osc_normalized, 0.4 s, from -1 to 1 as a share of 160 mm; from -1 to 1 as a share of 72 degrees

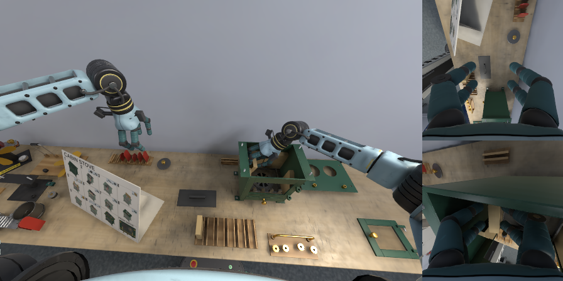R 505 -163 212, 0 44 -90, 1 -90 -44, 28, tips 19 -22 131, 19 22 131, -19 22 130, -19 -22 131. L 454 269 386, 0 0 -100, 100 0 0, 55, tips 18 36 131, 19 -35 131, -19 -36 131, -19 36 131. Base. Camera 131 5 785, 64 4 -77, 6 -100 0

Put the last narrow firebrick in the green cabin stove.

[0.000, 0.058, 0.071, 0.172, 0.001, 0.001, 0.52, 0.000, 0.007, 0.000, 0.000, 0.000, 0.000, 0.000, 0.000, 0.000, 0.000, 0.000, 0.000, -0.001, -0.002, 0.001, 0.000, 0.000, 0.000, 0.03, 0.000, 0.000, 0.000, 0.000, 0.000, 0.000, 0.000, 0.000, 0.000, 0.000, 0.000, 0.000, 0.000, 0.000, 0.000]
